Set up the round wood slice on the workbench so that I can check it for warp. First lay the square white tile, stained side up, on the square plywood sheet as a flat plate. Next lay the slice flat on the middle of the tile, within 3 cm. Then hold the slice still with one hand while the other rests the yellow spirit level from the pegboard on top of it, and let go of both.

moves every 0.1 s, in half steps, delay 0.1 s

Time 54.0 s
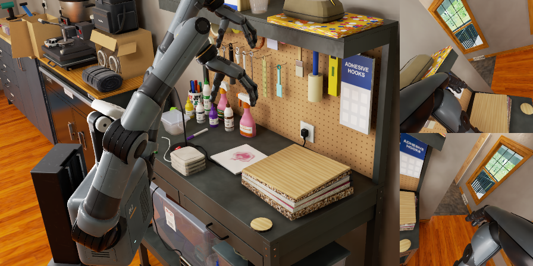C526 R510638586500600500598500480096t517487622i529606624m506607625r482607621e441639530 L520625670500600500402500519096t517513622i529394623m506393625r482393621e450652670

hold
R500496500 L500496500e500496500
R500486500e500486500 L500486500e500486500
R500472500e500472500 L499472498e500472500
R497460499e500462500 L499460498e501460497
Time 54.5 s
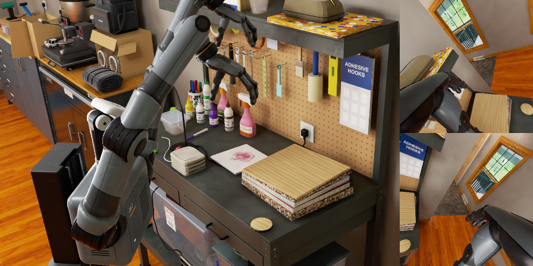C526 R511636586500600500598500480096t517487622i529606624m506607625r482607621e441637531 L520623670500600500402500519096t517513622i529394623m506393625r482393621e450650669

R497450499e500458506 L497450499e513458489
R500448500e501458508 L498446501e520460490
R500452500e501458504 L503452501e512460498
R500454500e501456502 L503454501e503458501
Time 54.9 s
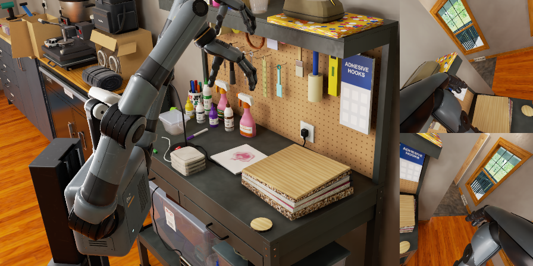C526 R510625586500600500598500480096t517487622i529606624m506607625r482607621e441629532 L520612670500600500402500519096t517513622i529394623m506393625r482393621e453642667

R500456500e500456500 L500456500e497456503
R500456500e500456500 L498456501e498458501
R499456498e500456500 L497452499e500456500
R499456498e499456498 L499454498e498456501
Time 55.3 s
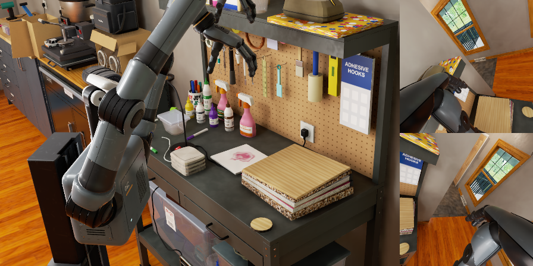C526 R510615586500600500598500480096t517487622i529606624m506607625r482607621e441619532 L520602670500600500402500519096t517513622i529394623m506393625r482393621e453632667

R500456500e499456498 L502456499e496456501
R500456500e498456501 L502456499e496456501
R500460500e499456496 L500460500e491454503
R498470501e498458490 L498470501e478458517
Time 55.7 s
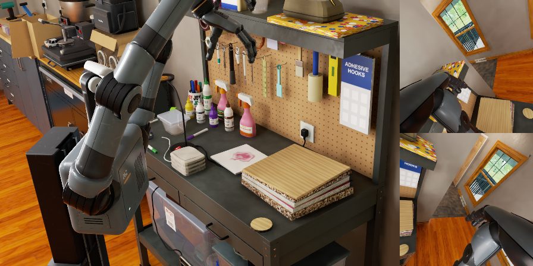C526 R510606586500600500598500480096t517487622i529606624m506607625r482607621e441609532 L520592670500600500402500519096t517513622i529394623m506393625r482393621e453622667

R498484501e499474492 L498482501e484476514
hold
R502498499
hold
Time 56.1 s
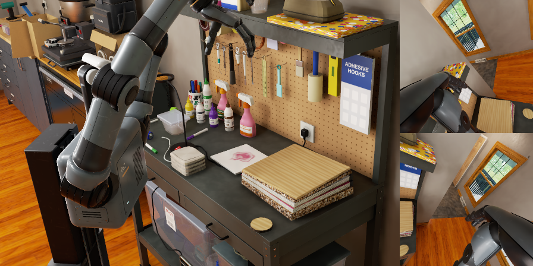C526 R510603586500600500598500480096t517487622i529606624m506607625r482607621e441603530 L519589670500600500402500519096t517513622i529394623m506393625r482393621e450616670

hold
hold
L496512506500498500500
L496528512499496498500
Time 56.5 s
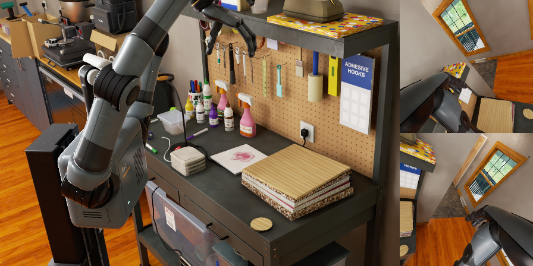C526 R511603586500600500598500480096t517487622i529606623m506607625r482607621e441603530 L520590670500600500402500519096t517513622i529394623m506393625r482393621e450616670

L495554525501492497500
L494578534501490497500
L493598539499488496500
L492610541499486496500
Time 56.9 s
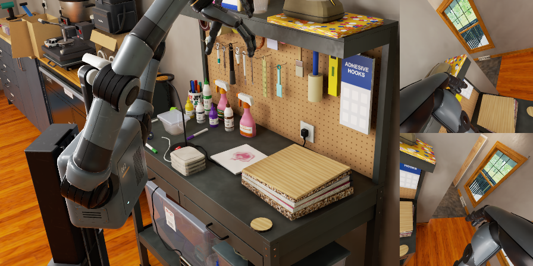C526 R510603586500600500598500480096t517487622i529606623m506607625r482607621e441603530 L519603676502600500401502513096t517513622i529394623m506393625r482393621e446627687

L492614541501486497500
L491614540501484497500
L491614540501484497500e512632543
L489616540501486497500e494622530
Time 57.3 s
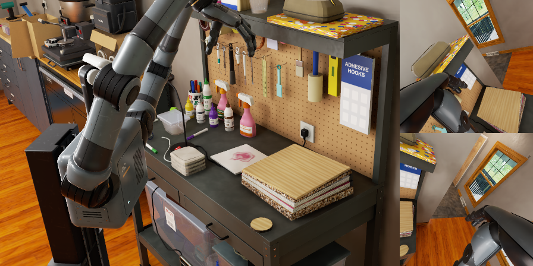C526 R510603586500600500598500480096t517487622i529606623m506607625r482607621e441603531 L517628685506600501400506501096t517513622i529394623m506393625r482393621e448655705

L488616543501486497500e462606523
L489614545501484497500e433590516
L487612545501484497500e422580510
R497500499 L487614545503484497500e425582500
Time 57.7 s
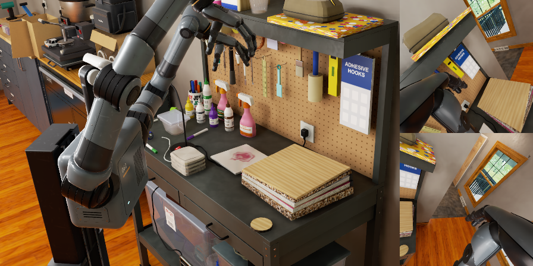C526 R511603586500600500598500480096t517487622i529606623m506607625r482607621e441603531 L515654695508600502401509489096t517513622i529394623m506393625r482393621e441679710

L488614543503484497500e432584489
L492616541501486497500e437582481
L492618541501486497500e435580473
L491616544501484497500e434572467
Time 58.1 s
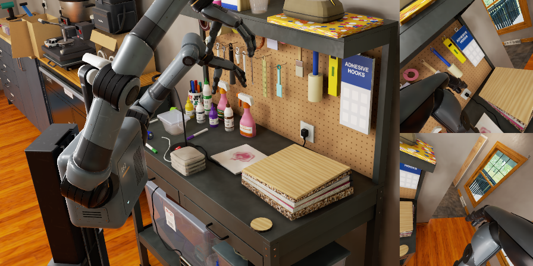C526 R510603586500600500598500480096t517487622i529606623m506607625r482607621e441603530 L513679704511599504403511478096t517513622i529394623m506393625r482393621e425698708

L489616545500484496500e434564460
L488614543500484496500
L488614543503484497500
L490614542503486497500
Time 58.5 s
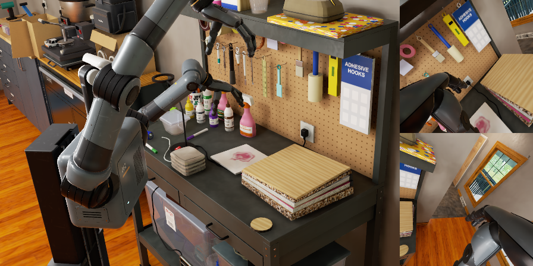C526 R510603586500600500598500480096t517487622i529606623m506607625r482607621e441603530 L511704714513599506407515466096t517513622i529394623m506393625r482393621e410712700

L490618542500486496500
L490618542500484496500
L490616542503484497500
L490614542503484497500
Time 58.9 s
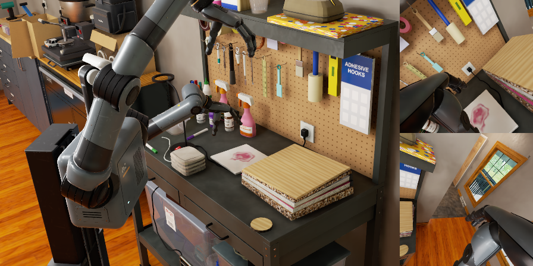C526 R510603586500600500598500480096t517487622i529606623m506607625r482607621e441603530 L509730724516598508412518456096t517513622i529394623m506393625r482393621e401722690

L491602538500486496500
L492586531500490496500
L495562521501492497500
L497540514502494499500
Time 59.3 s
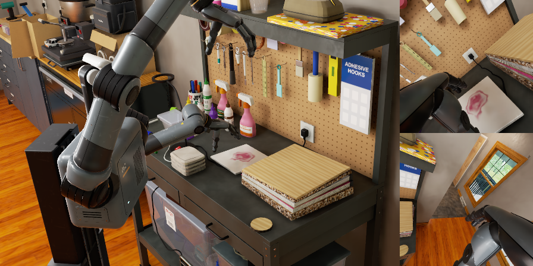C526 R510603586500600500598500480096t517487622i529606623m506607625r482607621e441603530 L507751732517598511417520448096t517513622i529394623m506393625r482393621e398729681

L498520507
hold
hold
hold
hold
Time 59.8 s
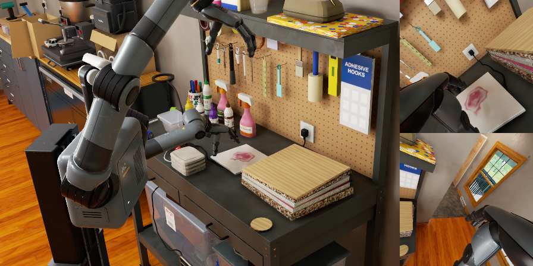C526 R510603586500600500598500480096t517487622i529606623m506607625r482607621e441603530 L507754733517598512418521447096t517513622i529394623m506393625r482393621e399731678

L505506502
L510516505
L517530506
L521540509
L520544508
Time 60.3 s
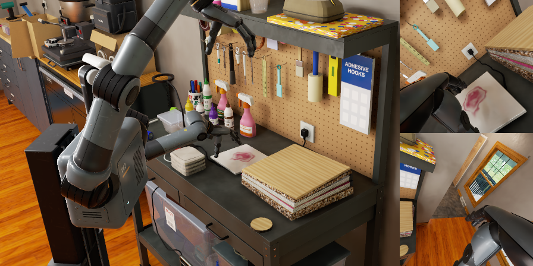C526 R510603586500600500598500480096t517487622i529606624m506607625r482607621e441603530 L509758734517598512418521447096t517513622i529394623m506393625r482393621e401732678

L515542505
L507538502
L502534499
L498524501
